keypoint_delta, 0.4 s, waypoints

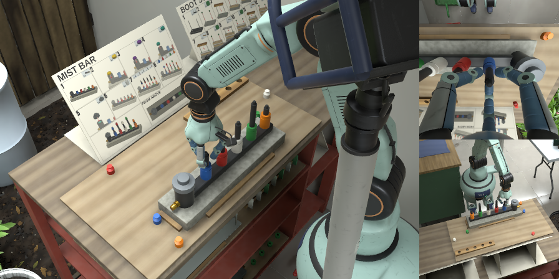R -11 927 808, 3 100 -3, -95 2 -31, 25, tips 0 -21 146, 18 10 146, -18 10 146. Base. Camera 1082, 0 73 68, 100 0 0

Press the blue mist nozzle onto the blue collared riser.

R479435481511499499486499502t500495500i505504501m495503501 B500500500
